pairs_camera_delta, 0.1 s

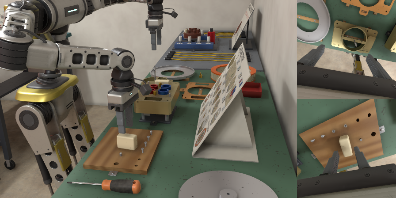R -70 82 1021, 4 93 36, -38 34 -86, 40. L 38 -251 1536, 4 93 36, -22 36 -91, 110. Base. Camera 529, -4 -93 -36

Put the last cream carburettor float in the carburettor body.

R: position x=+1 y=+1 z=+1 rotation rx=-0.1 ry=+0.1 rz=+0.1 | L: position x=+0 y=+0 z=+0 | base forward=+0 left=+0 turn_left=+0.0
